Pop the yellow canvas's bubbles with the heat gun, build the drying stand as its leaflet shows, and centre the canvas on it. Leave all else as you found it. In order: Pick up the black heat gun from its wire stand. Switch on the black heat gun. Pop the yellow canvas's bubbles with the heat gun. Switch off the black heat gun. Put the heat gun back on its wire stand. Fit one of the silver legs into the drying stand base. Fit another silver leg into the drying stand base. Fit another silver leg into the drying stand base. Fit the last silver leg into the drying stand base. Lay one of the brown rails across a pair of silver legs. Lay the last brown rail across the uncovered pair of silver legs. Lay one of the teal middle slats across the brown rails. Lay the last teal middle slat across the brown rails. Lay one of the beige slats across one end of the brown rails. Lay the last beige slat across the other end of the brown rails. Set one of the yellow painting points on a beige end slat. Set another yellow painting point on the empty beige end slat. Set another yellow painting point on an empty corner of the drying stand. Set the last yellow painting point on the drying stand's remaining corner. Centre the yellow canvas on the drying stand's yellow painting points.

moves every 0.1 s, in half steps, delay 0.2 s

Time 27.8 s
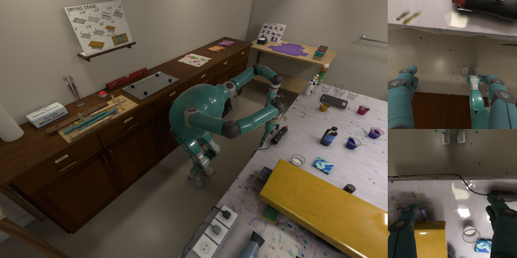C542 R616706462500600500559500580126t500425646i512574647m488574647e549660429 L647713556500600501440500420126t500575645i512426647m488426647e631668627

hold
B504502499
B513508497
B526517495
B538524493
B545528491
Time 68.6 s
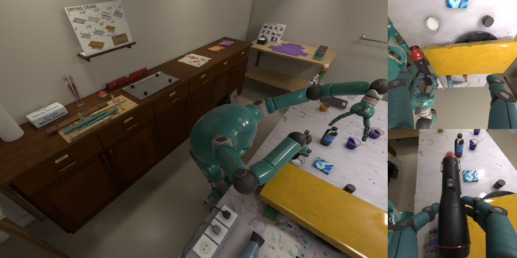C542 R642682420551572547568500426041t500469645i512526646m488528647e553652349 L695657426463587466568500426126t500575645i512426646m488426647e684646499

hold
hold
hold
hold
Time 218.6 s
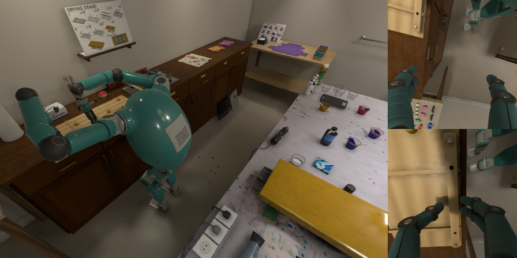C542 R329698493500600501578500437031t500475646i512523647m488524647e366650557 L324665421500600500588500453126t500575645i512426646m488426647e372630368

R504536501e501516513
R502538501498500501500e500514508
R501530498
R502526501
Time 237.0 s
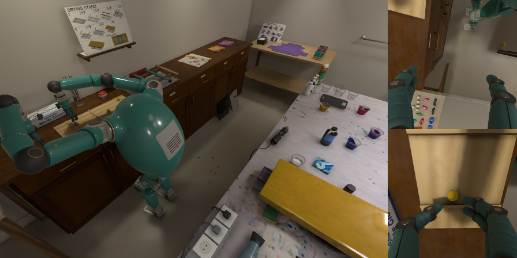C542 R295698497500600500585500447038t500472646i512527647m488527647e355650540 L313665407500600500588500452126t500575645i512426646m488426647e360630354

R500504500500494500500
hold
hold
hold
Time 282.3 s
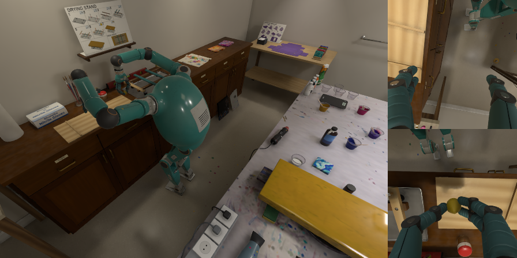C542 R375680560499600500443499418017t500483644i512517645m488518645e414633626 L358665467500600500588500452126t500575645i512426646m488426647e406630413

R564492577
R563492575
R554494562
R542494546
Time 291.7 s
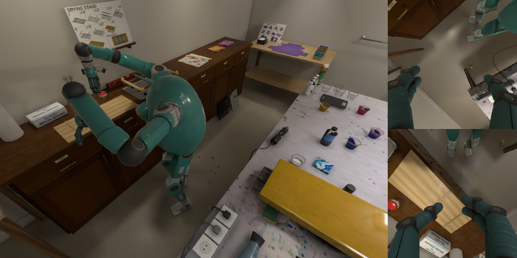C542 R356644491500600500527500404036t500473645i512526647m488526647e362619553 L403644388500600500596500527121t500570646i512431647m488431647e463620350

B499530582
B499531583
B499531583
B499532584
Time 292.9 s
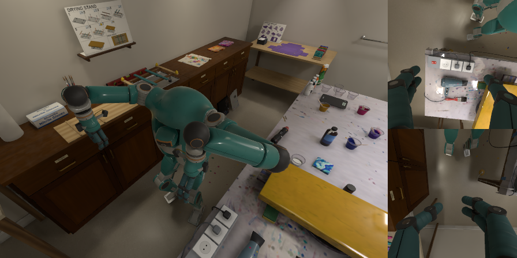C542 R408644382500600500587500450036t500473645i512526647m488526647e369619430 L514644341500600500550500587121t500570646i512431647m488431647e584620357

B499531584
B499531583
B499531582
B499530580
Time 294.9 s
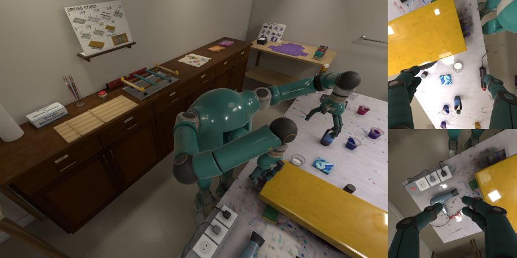C542 R569644349500600500585500553036t500473645i512526647m488526647e506619338 L655644424500600500447500585121t500570646i512431647m488431647e674620490

B500512533
B500511529
B500510525
B500508521
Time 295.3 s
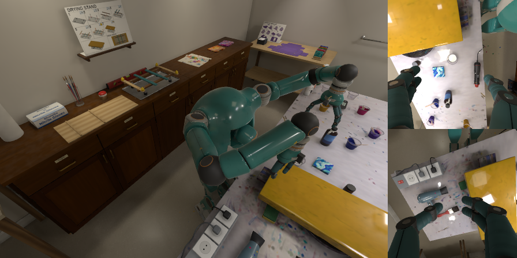C542 R585644356500600500579500562036t500473645i512526647m488526647e522619338 L662644440500600500438500579121t500570646i512431647m488431647e674620506

B500506517
B500505513
B500503509
B500502505
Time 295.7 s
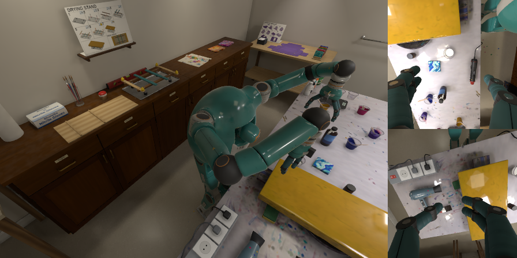C542 R593644361500600500575500566036t500473645i512526647m488526647e531619338 L666644449500600500434500575121t500570646i512431647m488431647e673620515

hold
hold
hold
R513518489502514494500t500505500i500494500m500495500e486494498 L507514487499498502500e501498498
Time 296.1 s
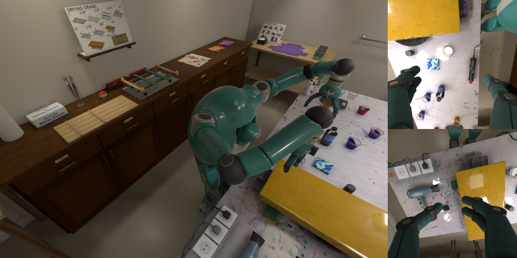C542 R595644362500600500574500567036t500473645i512526647m488526647e532619339 L666644451500600500433500574121t500570646i512431647m488431647e673620517

R526536480505526489500e474490497 L515528475498496501500e502500494
R529544475506532487500i500494500m500495500e474494495 L520540462497496503500e506508487
R530544473506532487500t500505500i500494500m500495500e481508493 L524546455497494505500
R530544473506532487500i500494500m500495500 L527552451495494505500
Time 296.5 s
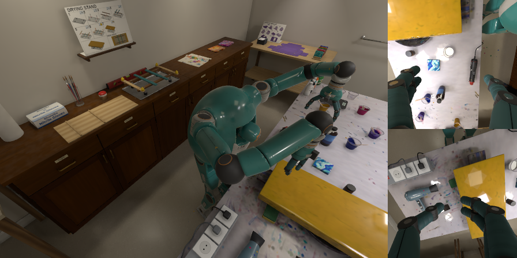C542 R599649359505600502582495557027t500477645i512521647m488522647e528618338 L668648447499600499431500573121t500570646i512431647m488431647e674621515

R530542473506534485500t500505500i500494500m500495500 L529550452495494503500
R529544475506534485500t500505500i500494500m500495500 L529550454495492503500
R529544475506532487500t500505500i500494500m500495500 L527552453495492503500
R531544475506532487500t500505500i500494500m500495500 L527552453495494503500
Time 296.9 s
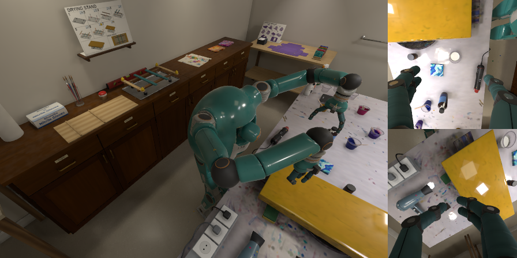C542 R606659353516599503593484534016t500482645i512514647m488516647e526624336 L674659436496600496428499569121t500570646i512431647m488431647e677626508

R531544475506534487500t500505500i500494500m500495500e496536493 L527550451495494503500
R529544475506534487500t500505500i500494499m500495500 L527552451495494503500
R529544475504532485500t500505500m500495500 L527552453495494505500
R531544475504532485500t500505500i500497500m500495500 L527550453495492505500
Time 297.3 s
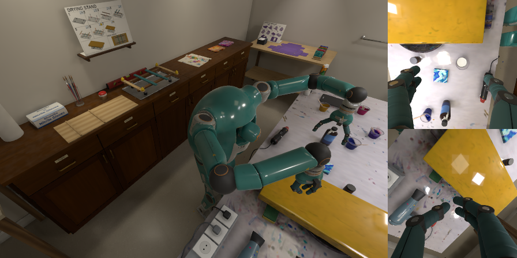C542 R613669347526597503596474509004t500489645i512508647m488511647e526631335 L680671426493599493424499565121t500570646i512431647m488431647e679632501

R531544475506532487500t500501500i500499500m500499500 L527550453495492503500
R531546475506532487500t500507497i500494498m500494498 L527552453495494503500
R531546475506534487500t500515492i500487494m500487494 L529552452495494503500
R529544475506534487500t500523486i500481490m500481490 L527552453495494503500
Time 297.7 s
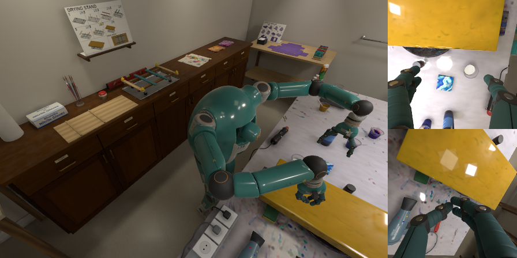C542 R620678342536593499592465484000t500493645i512504647m488506647e526637334 L686682415490599489421499561121t500570646i512431647m488431647e680639493

R529544475504532485500t500517490i500486492m500487493 L526552457495494503500
R531546475504532485500t500510495i500492496m500493497 L527552462495494503500
R534550474506534487500t500502499i500497499m500499500 L526554463
R539560471506532487500t500498501i500501500m500502501 L525554467498496499500
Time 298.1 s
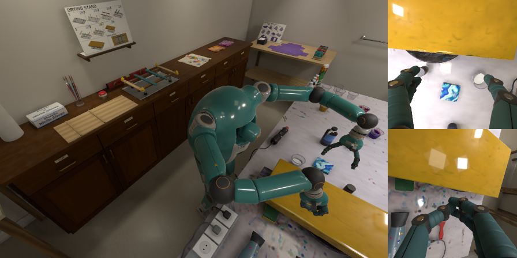C542 R627688336544589492581457460000t500498643i512501645m488502645e527644334 L692694405488598485418498558121t500570646i512431647m488431647e679645484

R540570467504530486500t500498500 L524556471
R537576468503522490500m500501500e528540512 L523556477
R536576472502514494500e531538514 L522554481500500500500
R531568477e529536514 L519544484
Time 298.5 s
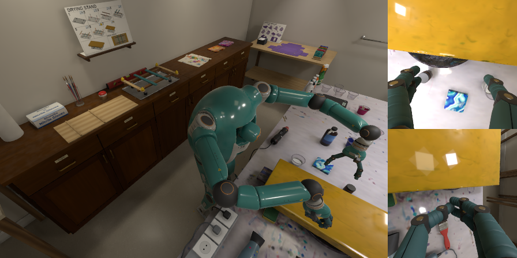C542 R637704328550585485564452440000t500495644i512503646m488504646e533653336 L698707398487598484417498556121t500570646i512431647m488431647e678651476

R523560483501502498500e524532512 L513536489
R511532490 L508518494498500499500
R503508497
hold
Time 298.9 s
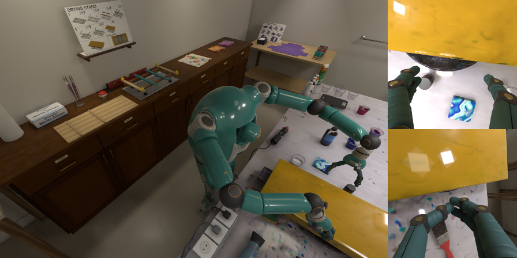C542 R642716324550585484562451438000t500495644i512503646m488504646e538660339 L701715395487598484417498556121t500570646i512431647m488431647e676655472

hold
Rm500499500
hold
L500500500
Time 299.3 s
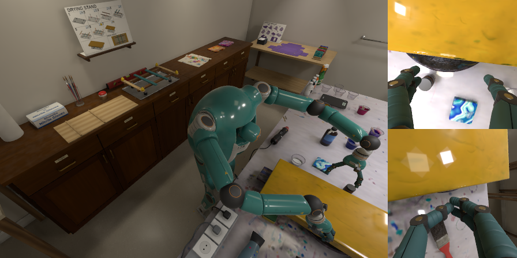C542 R642716324551585483561451438000t500495644i512503646m488503646e538660339 L701715396487598484417498556121t500570646i512431647m488431647e676655472

hold
R500502500 L500504500
R498520499 L497520495
R498540499500502500500 L496540493
R498552499t500501500 L494554490
R499552502 L494556490
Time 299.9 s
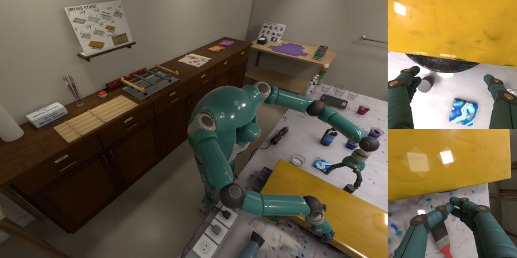C542 R642721324550585483561451438000t500494644i512503646m488503646e538662339 L701720395487598484417498556121t500570646i512431647m488431647e676657471

R499552504 L496552493
R503548505 L495550495
R503544505 L497546495
R503538505 L495540495
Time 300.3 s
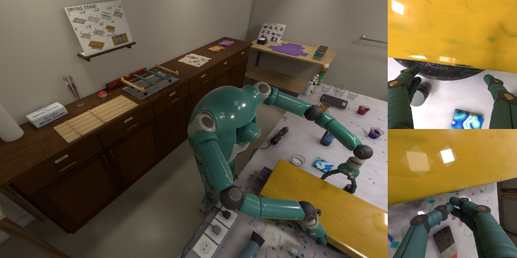C542 R642733325550585483561451438000t500495644i512503646m488503646e539668341 L700733393487598484417498556121t500570646i512431647m488431647e673663468

R506522508 L494522492
R510506511i500499500 L492508490
R510500511 L489504487m500502500
R510500511 L489504487m500504501
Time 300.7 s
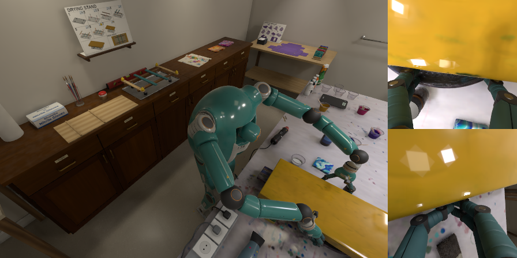C542 R643737326551585483561451438000t500495644i512503646m488503646e541671343 L699736391488598483417499556123t500570646i512431647m488428646e672665466

R506502508499500502500 Lm500506502
R505502505t500501500i500498499 L493502494
Lm500505501
Lm500505501
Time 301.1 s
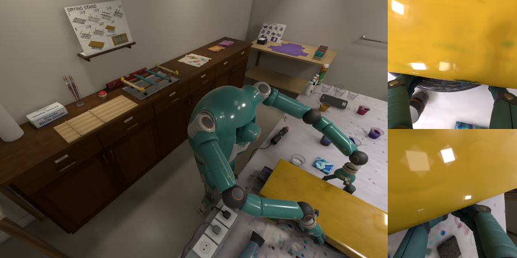C542 R644737327550585482561451437000t500495644i512505646m488504646e542671344 L698737390488598484418499557123t500571645i512431647m488430646e672665465

Lt500498500m500503501
R506502510 L492500492t500493502i500505501m500507502
R509502513 L487500486t500486503i500510502m500512503
R510502515 L486500484t500483504i500513503m500515504
R512502518 L486502482t500488503i500508502m500510503
R513502520i500496499 Lt500494501i500505501m500506501
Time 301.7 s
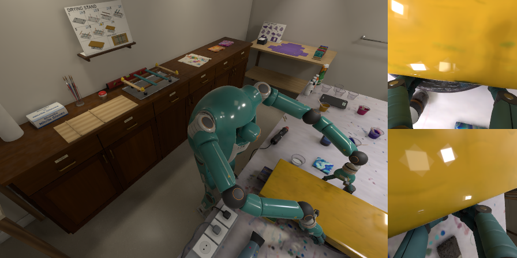C542 R644737327549585481560451437000t500495644i512505646m488504646e542671344 L698737390488598484417499556110t500563647i512436648m488435647e671665465

L484502483t500500499i500502500m500504501
Lt500502499i500501500m500502500
Lt500504499i500500499m500501500
Re510492501 Lt500508498i500496498m500497499
Re513478497 Li500496499
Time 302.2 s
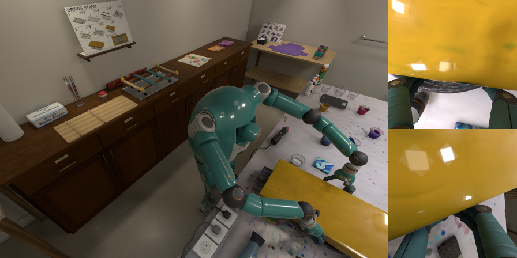C542 R644737327549585481560451437000t500495644i512505647m488504646e542671344 L698737390489598484417500556106t500559647i512437648m488436647e671665465

Re518466496
Re521460499
Re523460500
Re524460502
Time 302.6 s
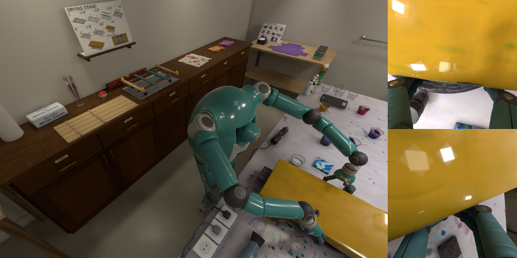C542 R644737327550585481560451437000t500495644i512505646m488504646e544665342 L698737390489598484417500556110t500562647i512436647m488435647e671665464

R513502522e526460505
Re527462507
R513502520 L485500486
Re515490506
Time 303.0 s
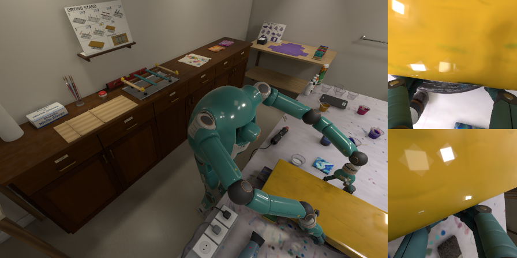C542 R644737327550585481560451437000t500495644i512505646m488504646e547656342 L698737390489598484417500556110t500563647i512436648m488435647e671665464

hold
hold
R515478523 L484480483
R516454525 L482456481
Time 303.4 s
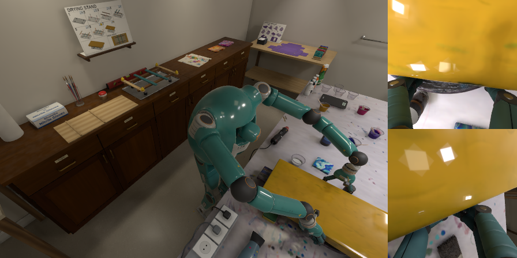C542 R644737327550585481560451437000t500495644i512505646m488504646e548654342 L697737390489598484417500556111t500563647i512436648m488434647e671665465

R522428526 L481428476
R520420528 L478416475
R519418530e502450501 L477416477
R521416530e502448501 L479414478
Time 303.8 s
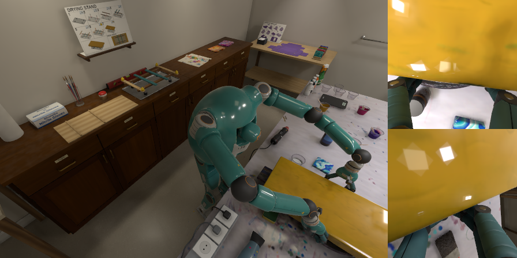C542 R644727327549585480560451437000t500495644i512504647m488504646e546648340 L698727389489598485417499556112t500563646i512436648m488433647e673660466

R521418530e502454501 L479416478
R519424530e501460502 L477420477
R519434530 L477432477
R519448530 L479448478
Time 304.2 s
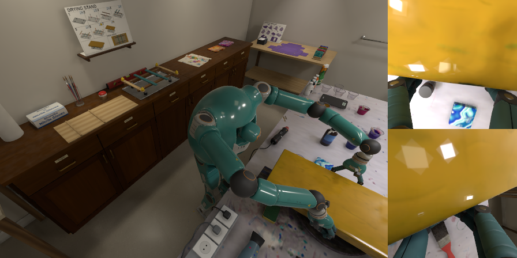C542 R644711327548585480560451436000t500495644i512504647m488504646e544638339 L697711390488598485417499555112t500563646i512436648m488433647e675652467

R520472532 L479472478
R521484530
R521490530 L479490478
hold
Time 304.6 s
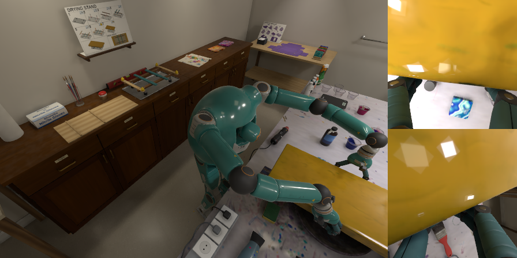C542 R644704327548585481560452436000t500495644i512504647m488504646e543635339 L697704389488598485417498555112t500563646i512436648m488433647e675649467

hold
hold
R504488516501490496500 L459486466498500501500
R488482497501488496500 L436482454498496501500
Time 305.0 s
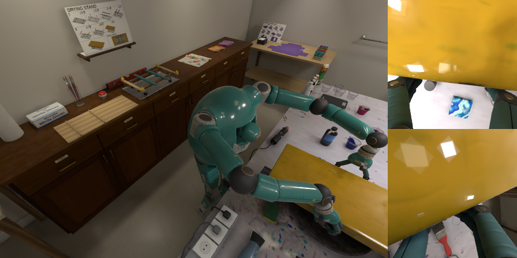C542 R644704327548585481560452436000t500495644i512504647m488504646e543635339 L697703389488598485417498555112t500563646i512436648m488433647e675649467

R472476480501486498500 L414476440498494501500
R464474472501482498500 L403472435496492501500
R459472466501480496500e450492487 L396470433495490503500
R457470466501482496500 L391470434497490503500
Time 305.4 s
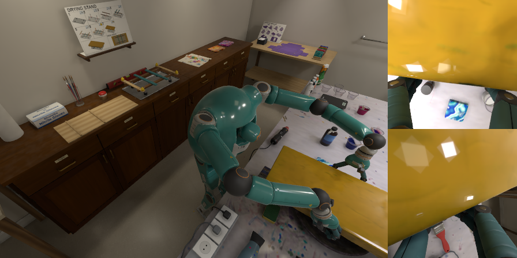C542 R637701319549585482562452439000t500495644i512505647m488504646e533635336 L687701383489598485414498552112t500564646i512436648m488433647e674648464

R452470469501482498500 L388468437498488501500
R449472472501480498500 L387468443498488501500
R448472478502480499500 L383468449495488503500
R447472482501480498500 L382468454495488503500
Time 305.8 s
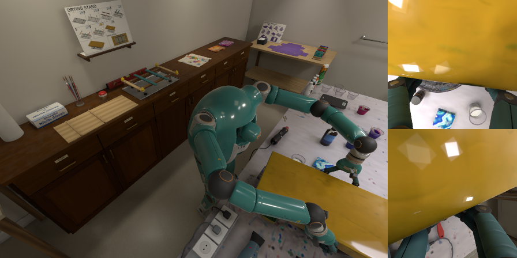C542 R621696304551585488568451445000t500495644i512505647m488504646e520634333 L666696373491598484410499544112t500564646i512436648m488433647e671647457

R445472490501482498500e451490499 L382468463498488501500
R441472495501482498500e450486501 L380466468498488501500
R440472501501480498500 L378468476497486503500
R438474508500480500500 L378468482497486503500
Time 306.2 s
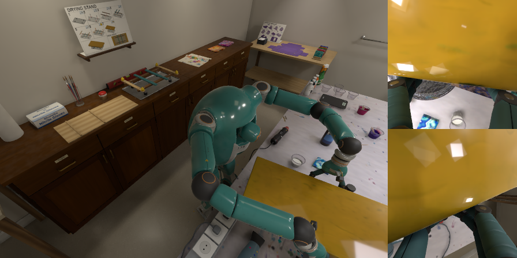C542 R607692296552585492572451450000t500495644i512505647m488504646e507633333 L646692368492598483407499537112t500564646i512436648m488433647e667644450

R438474515500482500500 L381468489498488501500
R437474521502482501500 L382468494498488501500
R437474527502482499500 L382470502498488501500
R436476531502482499500 L384472507498488501500
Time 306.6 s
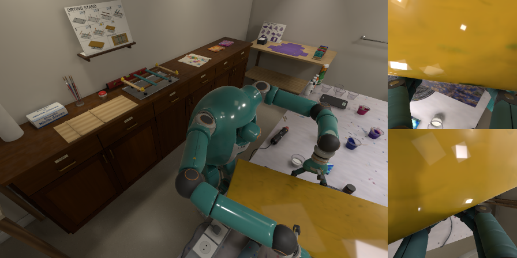C542 R590687292553585496576451457000t500495644i512505647m488504646e494631335 L623687368493598482404499529112t500564646i512436648m488433647e662641442

R435478535500482500500 L386472509498488501500
R436478537500482500500 L389472512498490501500
R440478538502484501500 L396474512497490503500
R445480537502484501500 L405476508497490503500
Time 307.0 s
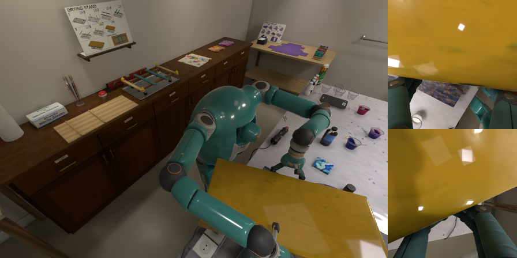C542 R571682295553585501579451464000t500495644i512504647m488504646e480628340 L597682373496598481402499520112t500564646i512436648m488433647e654638434

R458486534502486501500 L422478504498492501500
R473490530502488499500 L442482499498494501500
R491492527 L469488492
hold
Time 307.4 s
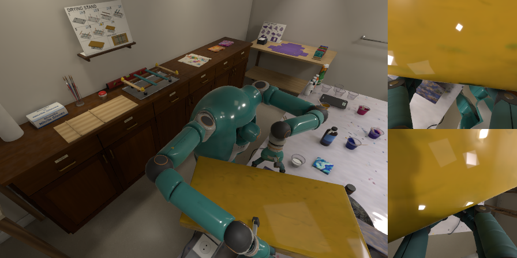C542 R559679297553585504581451468000t500495644i512504647m488504646e472626345 L580679377496598481401499514112t500564646i512435647m488433647e645634427

hold
R513498522500494500500
hold
hold
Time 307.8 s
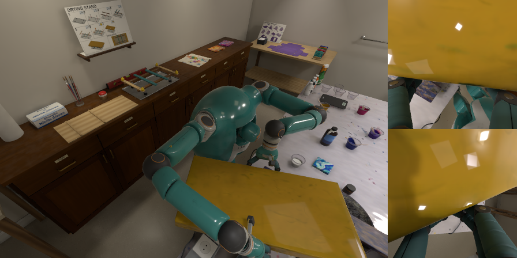C542 R558679297553585505581451469000t500495644i512504647m488504646e472626345 L579679377496598481401499514112t500564646i512435647m488433647e645634427

hold
B497499493
B491499482
B484498469
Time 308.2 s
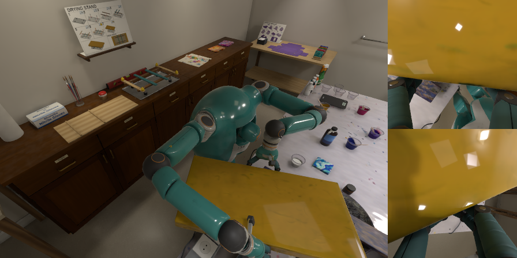C542 R556679297553585504581451467000t500495644i512504647m488504646e471626346 L578679377495598481401498515112t500563646i512435647m488433647e644634426

R505494526 B478497457
B472496446
B468496438
B466496432
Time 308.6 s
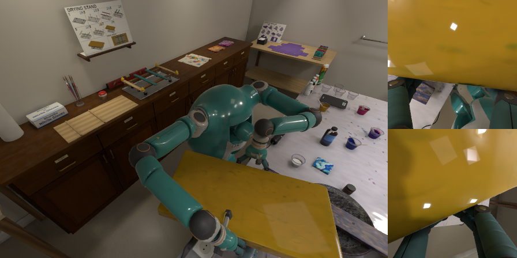C542 R524679305553585496576451456000t500495644i512504647m488504646e450626363 L558679381493598482404498529112t500563646i512435647m488433647e632634421

L495492488498500501500 B464496427
B462495425
B462495426
B464496429
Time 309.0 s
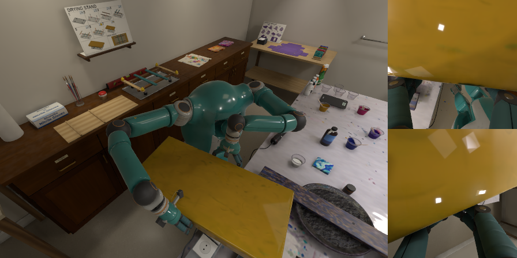C542 R484679323551585486566451442000t500495644i512504647m488504646e420626398 L532679391490598484412499547112t500563646i512435647m488433647e610634415

B467497433
B471497441
B475497450
B480497461
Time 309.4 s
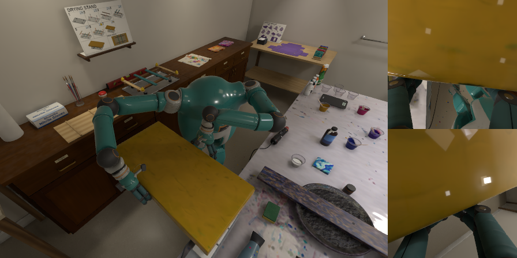C542 R444679353547585475551451429000t500495644i512504647m488504646e399626436 L505679408486598486425499566112t500563646i512435647m488433647e589634414

B487497473
L491492487 B493498486
hold
hold
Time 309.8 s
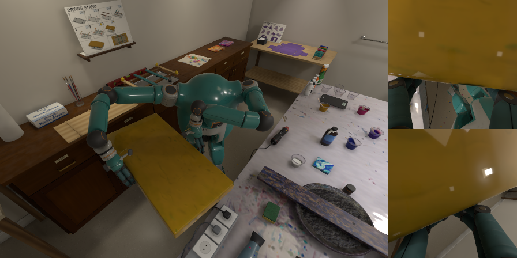C542 R432679364545585471546451426000t500495644i512504647m488504646e392626454 L497679415486598487429499571112t500563646i512435647m488433647e579634415

hold
hold
hold
hold
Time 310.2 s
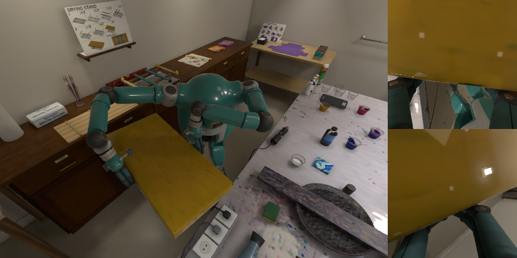C542 R433679363545585472546451426000t500495644i512504647m488504646e393626453 L498679414485598487429499571112t500563646i512435647m488433647e580634414

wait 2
B499500497
B495499489
B490498477
B484498464
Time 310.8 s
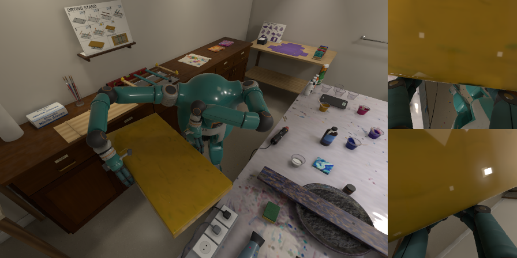C542 R431679365544585471545451425000t500495644i512504647m488504646e392626456 L497679415485598488430498572112t500563647i512435647m488433647e578634415

B479498453
B475497444
B472497437
B469497431
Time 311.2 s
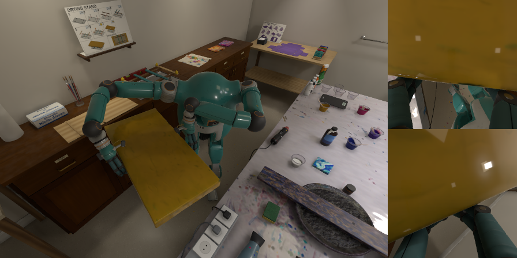C542 R412679388540585465535451420000t500495644i512504647m488504646e386626483 L484679429484598490441499580112t500563647i512435647m488433647e565634416

B467497426
B467497424
B467497425
B468497427
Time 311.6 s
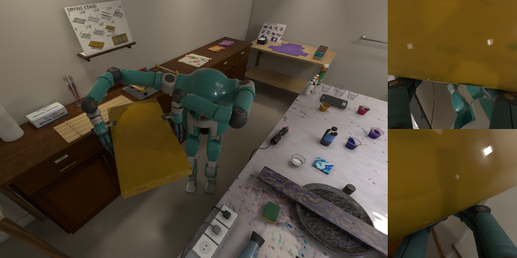C542 R388679429531585457516451414000t500495644i512504647m488504646e384626528 L468679453482598493460499592112t500563646i512435647m488433647e544634423

B470497431
B473497438
B476497446
B480498455
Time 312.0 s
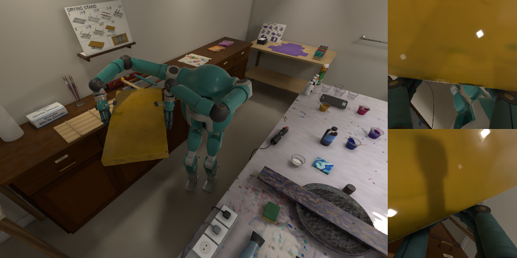C542 R376679468523585452499451413000t500495644i512504647m488504646e391626570 L458679477481598497478499598112t500563646i512435647m488433647e526634434

B485498466
B490499478
B496499490
hold
